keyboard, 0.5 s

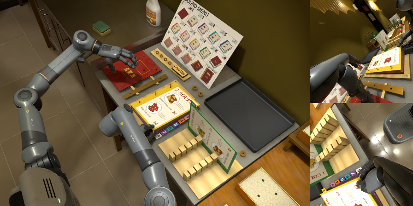R -20 986 620, 68 29 67, 3 90 -43, 3, tips 17 38 122, 25 59 124, 6 55 124, -13 54 120. L -152 898 900, 48 87 -9, -85 49 18, 96, tips 17 13 122, 29 -106 123, 6 -107 125, -18 -107 121. Base. Camera 1042, -1 79 61, 100 1 0

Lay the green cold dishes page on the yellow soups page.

R> d24 r40 s72 k3 q11 l11 z4 thumb 0 -1 2 index 0 0 1 middle 0 2 1 ring 0 6 0
